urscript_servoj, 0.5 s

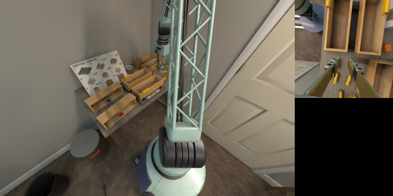R joints 44 33 106 1 41 48, 559 -506 143, 1 1 -100, 100 -4 0, 36. Torso joints 64. Base. Camera 36 157 690, 47 -45 -76, -69 -72 0
servoj([0.7697, 0.5827, 1.8549, 0.0205, 0.7095, 0.8299])
rq_move(203)
set_torso([0.064])
set_base([0.000, 0.000, 0.0000])

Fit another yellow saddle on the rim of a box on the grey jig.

servoj([0.8439, 0.6660, 1.8625, -0.0060, 0.6102, 0.7858])
set_base([0.000, 0.000, 0.0003])
